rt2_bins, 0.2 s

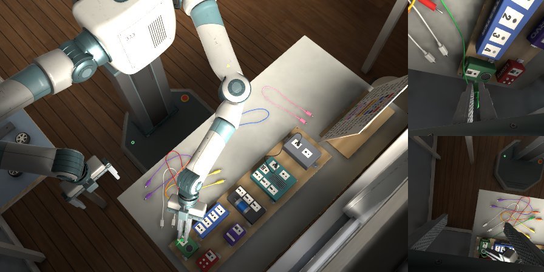R 394 -456 353, 0 0 -100, 0 100 0, 128. L 638 -352 101, 28 -50 -82, 87 49 0, 12. Base. Camera 937 -375 1589, -33 21 -92, 68 73 -7

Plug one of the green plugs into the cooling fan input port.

0 128 128 128 128 128 128 0 129 128 125 128 128 128 255 128 128 128
